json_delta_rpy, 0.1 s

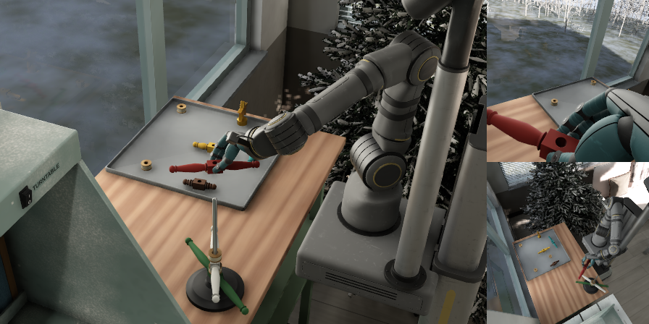R 356 214 276, 51 28 -81, 52 -85 3, 15, tips 12 26 104, 18 53 105, 3 54 105. Base. Camera -125 1257 1149, 30 -74 -60, -92 -39 2

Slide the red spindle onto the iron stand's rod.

{"arm": {"position": {"x": -8.2, "y": 16.9, "z": 1.3}, "rotation": {"roll": -0.1, "pitch": 0.0, "yaw": 0.3}, "grip": 0.00}}
